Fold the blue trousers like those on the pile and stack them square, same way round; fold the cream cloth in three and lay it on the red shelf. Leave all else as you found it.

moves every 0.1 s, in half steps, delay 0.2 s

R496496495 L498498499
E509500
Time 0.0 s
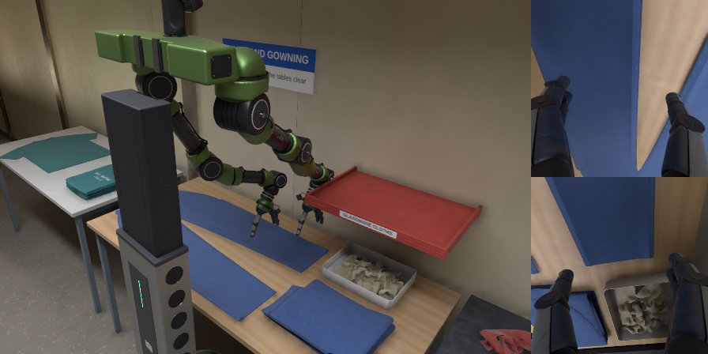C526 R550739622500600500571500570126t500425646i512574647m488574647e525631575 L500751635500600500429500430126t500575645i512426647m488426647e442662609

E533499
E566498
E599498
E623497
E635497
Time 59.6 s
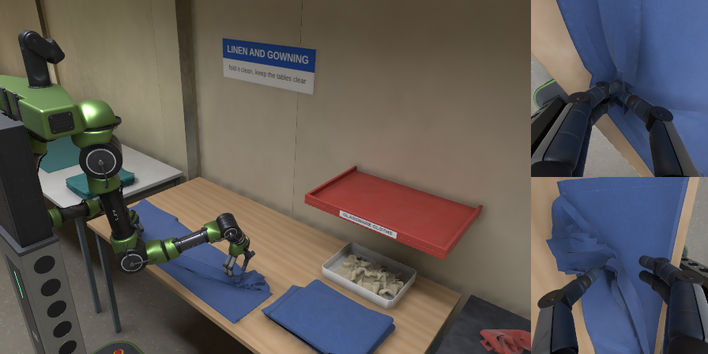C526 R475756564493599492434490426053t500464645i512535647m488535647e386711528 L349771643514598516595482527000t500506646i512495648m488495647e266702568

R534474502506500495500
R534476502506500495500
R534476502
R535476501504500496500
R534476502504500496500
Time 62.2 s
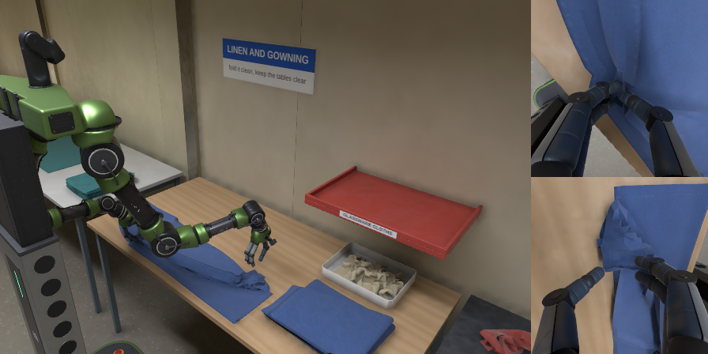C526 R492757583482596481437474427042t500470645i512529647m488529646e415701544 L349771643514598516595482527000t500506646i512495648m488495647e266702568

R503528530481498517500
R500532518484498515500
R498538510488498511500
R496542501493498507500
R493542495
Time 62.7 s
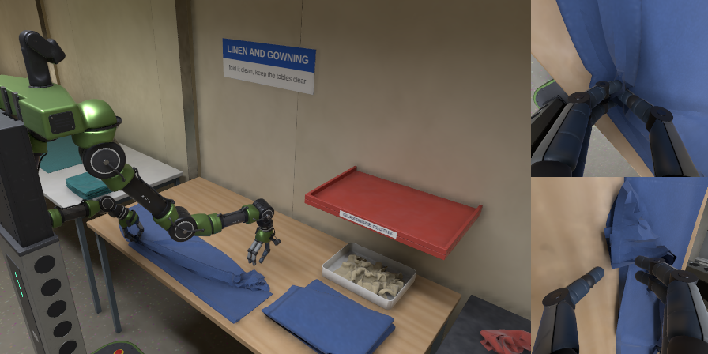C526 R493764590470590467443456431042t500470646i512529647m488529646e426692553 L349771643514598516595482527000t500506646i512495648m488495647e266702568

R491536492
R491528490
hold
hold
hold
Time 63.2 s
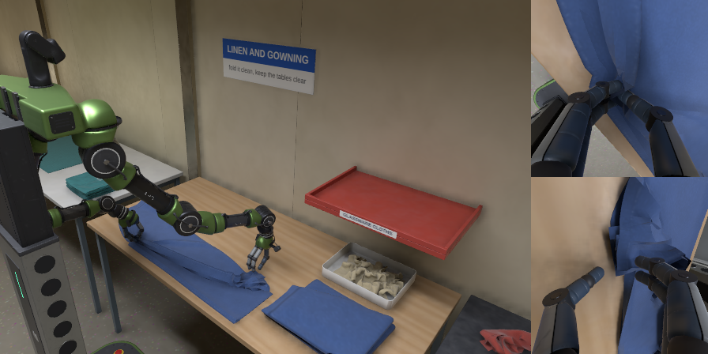C526 R492772589469588465444453432042t500470646i512529647m488529646e427691554 L349771643514598516595482527000t500506646i512495648m488495647e266702568

hold
R495498497
R493498495
R492498491
R491498490
R488498487
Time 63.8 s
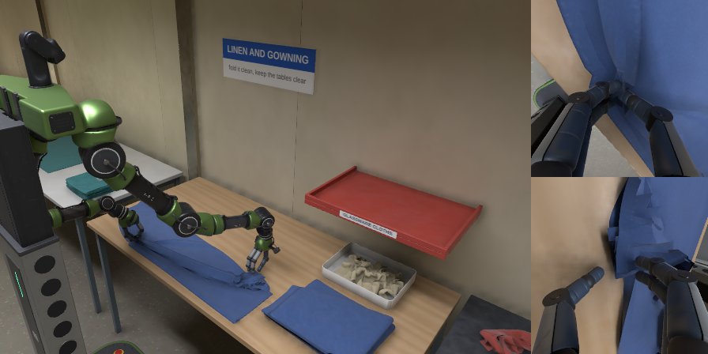C526 R491772588469588465444453432042t500470646i512529647m488529646e426692554 L349771643514598516595482527000t500506646i512495648m488495647e266702568

R487498485
R485496484
R485496484
R487492485
R488490487
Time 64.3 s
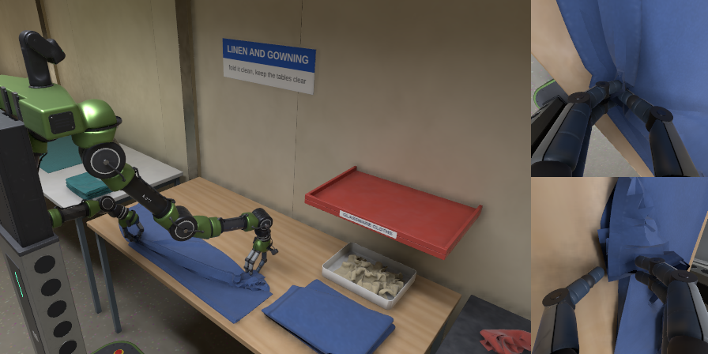C526 R489772586469588465444453432042t500470646i512529647m488529646e423695551 L349771643514598516595482527000t500506646i512495648m488495647e266702568

R488486489
R489486491
R492488494
R495490494
hold
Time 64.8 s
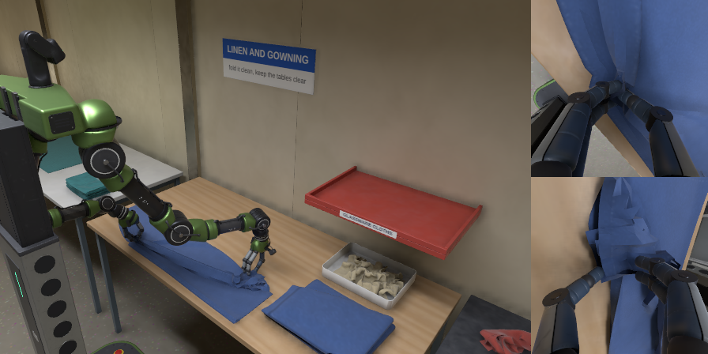C526 R487770583469588465444453431042t500470646i512529647m488529646e420697549 L349771643514598516595482527000t500506646i512495648m488495647e266702568

R497496497
hold
hold
hold
hold
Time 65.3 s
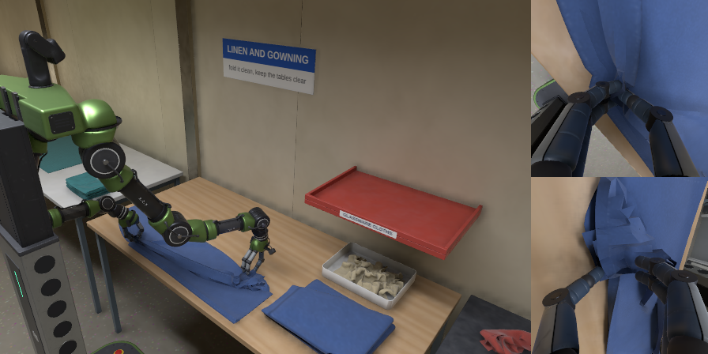C526 R486769583469588465444453432042t500470646i512529647m488529646e419698549 L349771643514598516595482527000t500506646i512495648m488495647e266702568

hold
hold
hold
hold
R500500503t500505500i500495500m500495500
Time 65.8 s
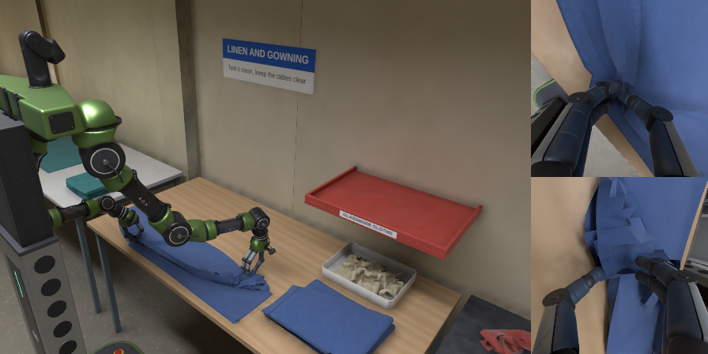C526 R486769583469588465444453432042t500470646i512529647m488529646e419697549 L349771643514598516595482527000t500506646i512495648m488495647e266702568

R503502506
R504502507t500505500i500494500m500495500
R504502507t500505500i500494500m500495500
R503500506t500505500i500495500m500495500
R501502504t500505500i500494500m500495500
R503502503t500505500i500494500m500495500
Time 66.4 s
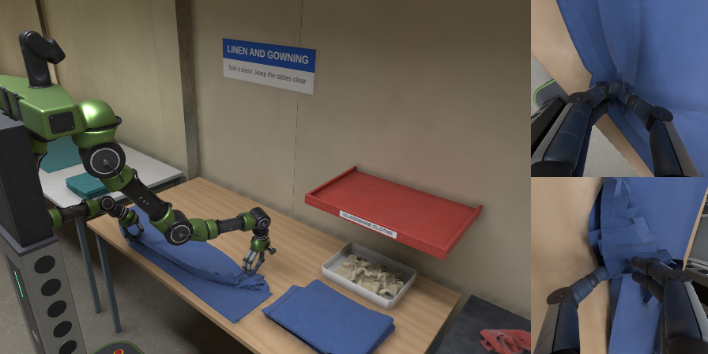C526 R487770584469588465444453432029t500476646i512522647m488523646e421696550 L349771643514598516595482527000t500506646i512495648m488495647e266702568

R503500503t500505500i500494500m500495500
R504500504t500505500i500494500m500495500
R503500506t500505500i500494500m500495500
R503500506t500505500i500494500m500495500
R501500504t500505500i500494500m500495500
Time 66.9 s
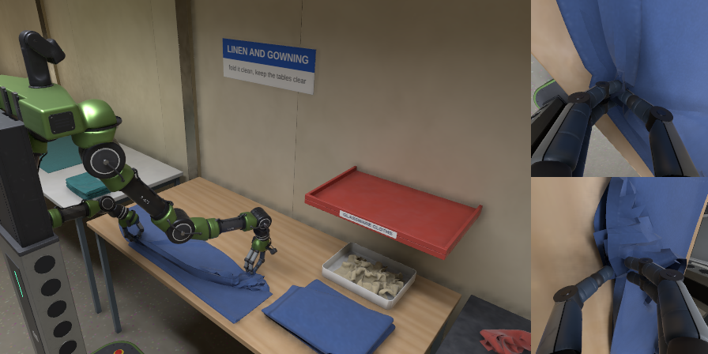C526 R488771585469588465444453432013t500484646i512514647m488516646e422695551 L349771643514598516595482527000t500506646i512495648m488495647e266702568

R500502503t500505500i500494500m500495500
R500502503t500505500i500494500m500495500
Rt500505500i500494500m500495500
Rt500506500i500494499m500495500
Rt500506500m500495500
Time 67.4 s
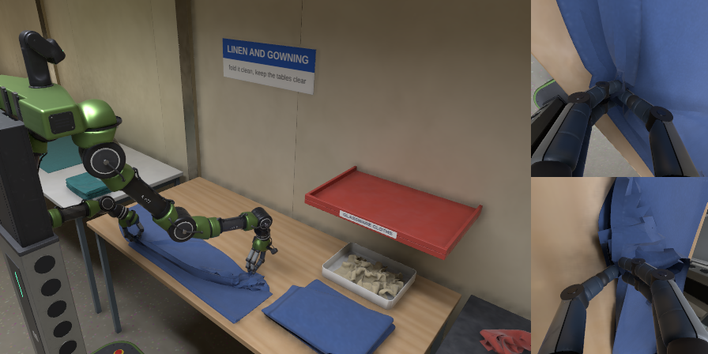C526 R489771586469588465444453432000t500491646i512506647m488508647e423694551 L349771643514598516595482527000t500506646i512495648m488495647e266702568

Rt500507499m500495500
Rt500504498m500499499
Rt500514493i500486494m500491496
Rt500524486i500478489m500484491
Rt500530480i500473485m500479488
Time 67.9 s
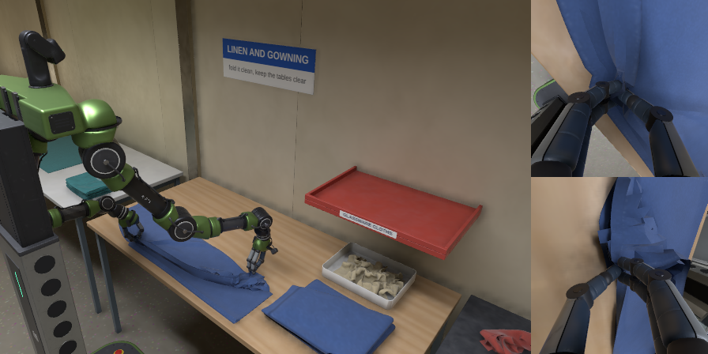C526 R489771586469588465444453432000t500494647i512505648m488503646e423694552 L349771643514598516595482527000t500506646i512495648m488495647e266702568

hold
Rt500526482
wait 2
R497494497
R497492497
R497486494
R497484494
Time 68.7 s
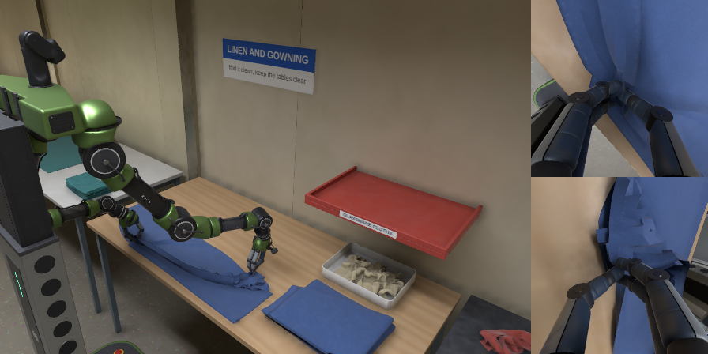C526 R489771586469588465444453432000t500498644i512503648m488500645e423695551 L349771643514598516595482527000t500506646i512495648m488495647e266702568

R496480493
R498478491
R496476490
R498476491
R498476491
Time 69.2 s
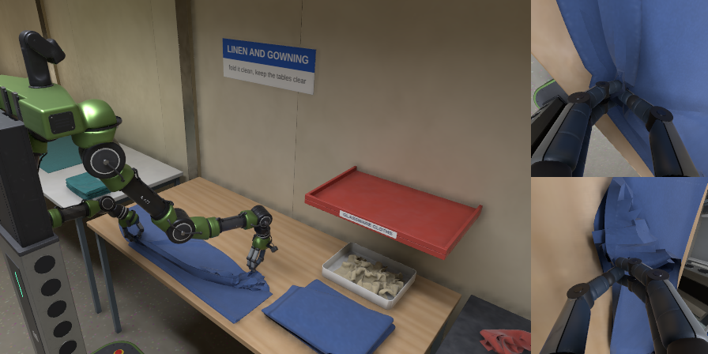C526 R489767585469588465444453432000t500498644i512503648m488500645e422696550 L349771643514598516595482527000t500506646i512495648m488495647e266702568

R498476491
R498478491
R496480493
R497484494
R497486494
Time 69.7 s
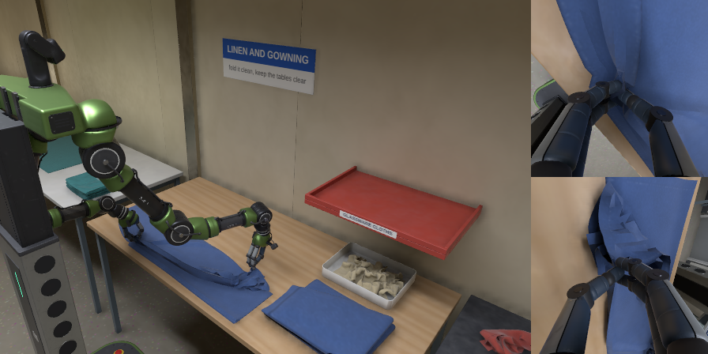C526 R489763583469588465444453431000t500498644i512503648m488500645e421697549 L349771643514598516595482527000t500506646i512495648m488495647e266702568

hold
hold
hold
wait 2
R499490499501502499500 L501496501
R497482497503502497500 L504492504499500501500
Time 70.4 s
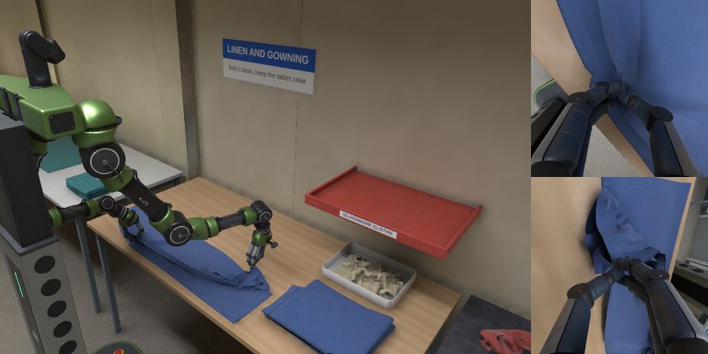C526 R489761582469588465444453432000t500498644i512503648m488500645e420697548 L349771643514598516595482527000t500506646i512495648m488495647e266702568

R497472494506502495500 L507486510497498503500
R500464492507502493500 L509480513
R501458489508502491500 L512476516496498504500
R505452488509504489500 L516472518496498504500
R506450486509504489500 L517470519496498504500
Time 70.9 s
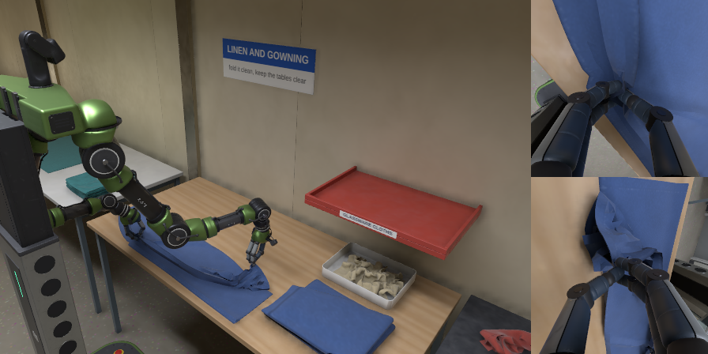C526 R489756581472591469441458431000t500498644i512503648m488500645e418699546 L350769645512598514595484528000t500506646i512495648m488495647e268703570

R508450485509504489500 L519470521496498504500
R509448484509502489500 L516472521494498503500
R511450482510502491500 L517472522494496503500
R512450481510502491500 L517470522496496504500
R515452478509502492500 L520470522496498504500
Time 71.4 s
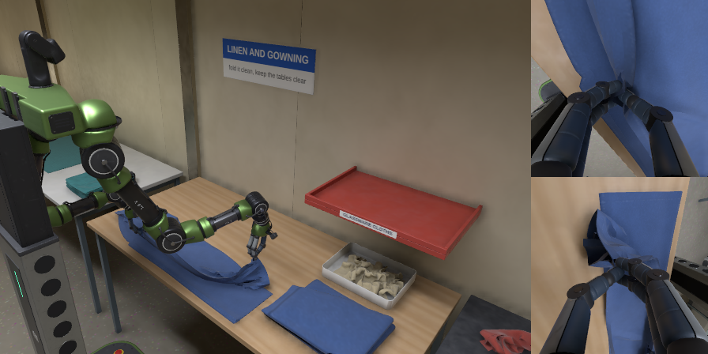C526 R491746579479595476437468429000t500498644i512503648m488500645e415701543 L354763649510599511595488530000t500506646i512495648m488495647e273706575

R518454478509500492500t500525484 L520470522496498504500
R521456478509500492500 L520472522
R522456477509500492500 L517472522497498503500
R522456477509500492500 L516474521497498503500
R521458476509500492500 L516474521497496503500
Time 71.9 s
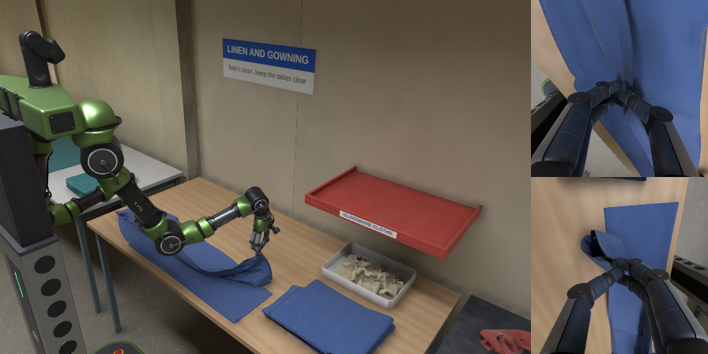C526 R495737575484597483435477428000t500498644i512503648m488500645e415702540 L359757654507599508594491532000t500506646i512495648m488495647e278708582

R523458474509500492500 L516474521496496504500
R524458476509500492500 L517474519
R524458476510500491500 L517476519496498504500
R524458479512500489500 L516480518
R522460477512500489500 L515480519497498503500
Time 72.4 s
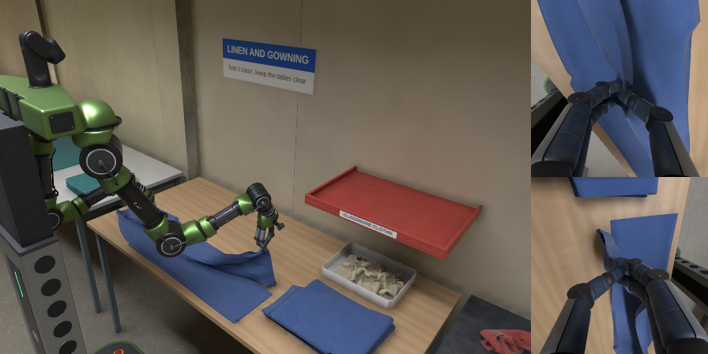C526 R501728570490599490434486427000t500498644i512503648m488500645e418701538 L362752658504600505594494534000t500505646i512495648m488495647e284710588

R524462479512500489500 L512482516497498503500
R522464480510500491500 L511484515
R519470485509500489500 L507488510497498503500
R515478489508500491500 L504492507
R507486493
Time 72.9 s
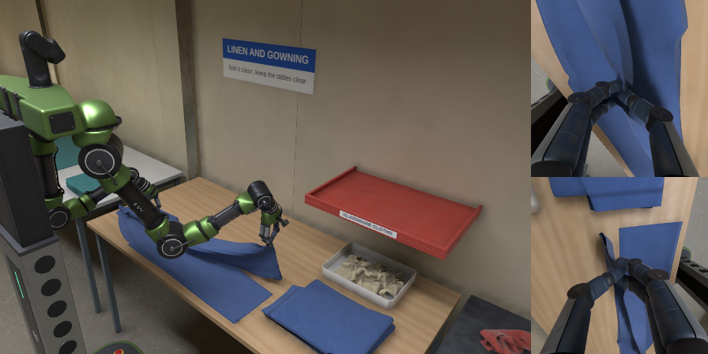C526 R506721566497600498433496426000t500499644i512503648m488500645e419700535 L365749662502600503593497535000t500506646i512495648m488495647e289711592

L500498500
hold
hold
hold
hold
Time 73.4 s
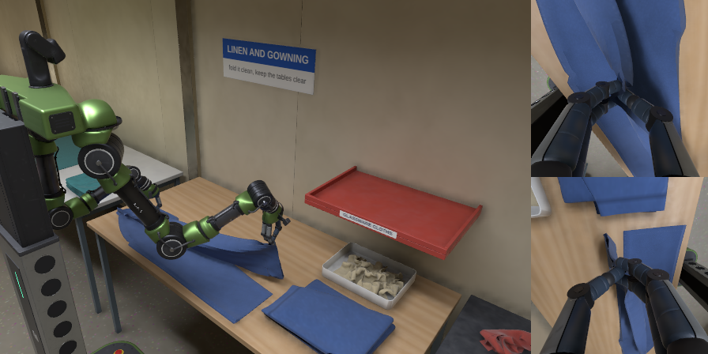C526 R507720565500600500433500426000t500499644i512503648m488500645e419700534 L366748662502600503593497536000t500506646i512495648m488495647e290711593

hold
hold
hold
hold
hold
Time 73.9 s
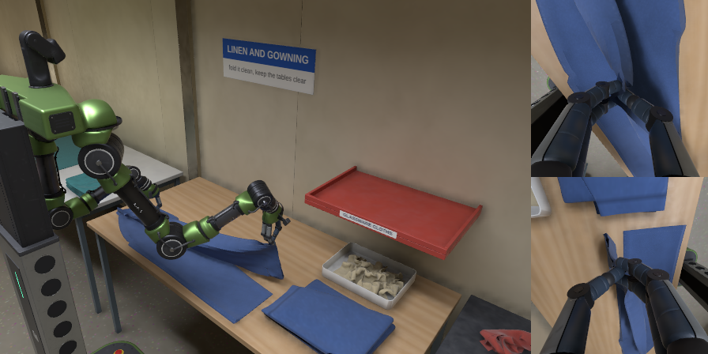C526 R507720565500600500433500426000t500499644i512503648m488500645e419700534 L366748662502600503593497536000t500506646i512495648m488495647e290711593

hold
hold
hold
hold
hold
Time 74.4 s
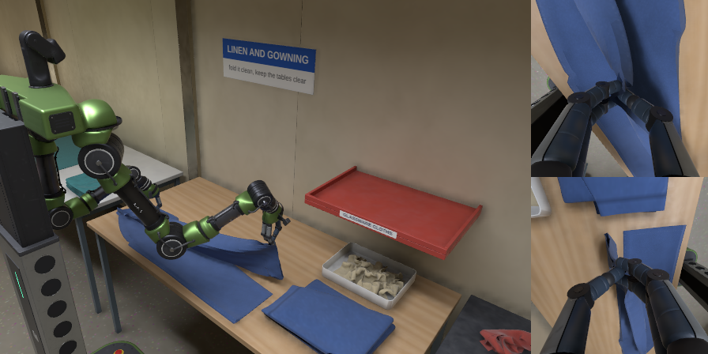C526 R507720565500600500433500426000t500499644i512503648m488500645e419700534 L366748662502600503593497536000t500506646i512495648m488495647e290711593

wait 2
R499502493503500497500 L497498500
R498508489504500496500 L496498501499500499500
R495518480507500493500 L494498500
R491524475507500493500 L493498498
R486530469509500492500 L493500495501500499500
R482532465509500492500 L491500492503500497500
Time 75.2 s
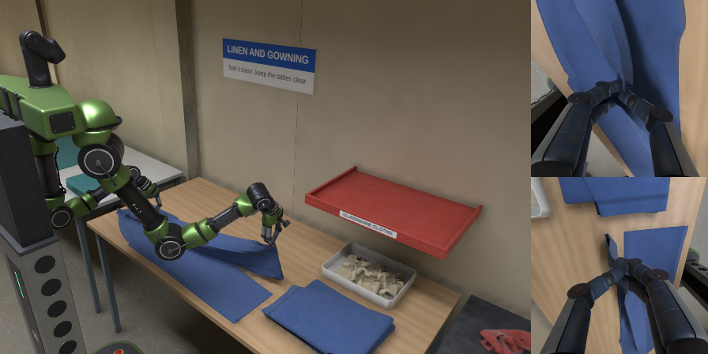C526 R507722563502600503433503426000t500499644i512503648m488500645e416702532 L366748662502600502593497536000t500506646i512495648m488495647e289711593

R477530462507500493500 L489502491504502496500
R474528462506500495500 L485504489
R471526462504500496500 L484506488503502497500
R470524460504500496500 L484508485503502497500
R468524461504500496500 L484508485503502497500
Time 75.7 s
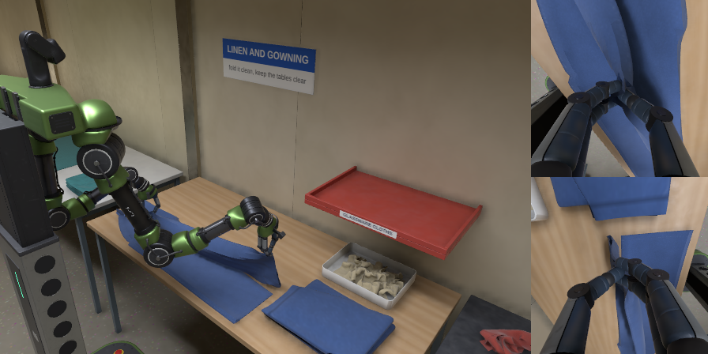C526 R504728556507599508433510426000t500499644i512503648m488500645e407706528 L364749661504600504594495535000t500506646i512495648m488495647e287711590

R467524460503500495500 L484508485503502497500
R468524461503500495500 L482508483503502497500
R468526461504500496500 L482508483503502497500
R468526461504500496500 L482510483503502497500
R468528461 L482510483503502497500
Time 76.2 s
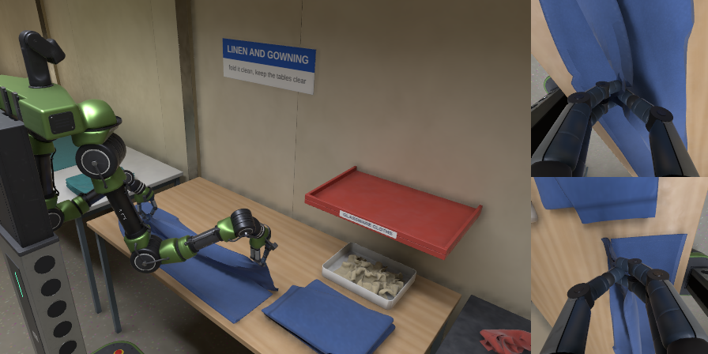C526 R497734548510599511434515427000t500499644i512503648m488500645e398709525 L361751657506600506594492534000t500506646i512495648m488495647e282710585

R469528463503500497500 L482512483503502497500
R471530464503500497500 L482512483503502497500
R472532466504500496500 L482514483503502497500
R472534466 L481514482503502497500
R472534466503500497500 L481516482504502496500
